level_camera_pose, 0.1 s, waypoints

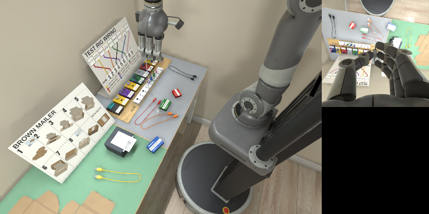R -23 478 599, 0 100 0, -37 0 -93, 7, tips 0 -17 176, 30 9 177, 0 14 179, -30 9 177. Base. Camera 1777, 0 82 58, 100 0 0
R494619400500600500463500407007t500500500i500500500m500500500r500500500 B500500500

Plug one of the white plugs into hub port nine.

R494620400500600500463500407000t500504499m500494498 B501500500
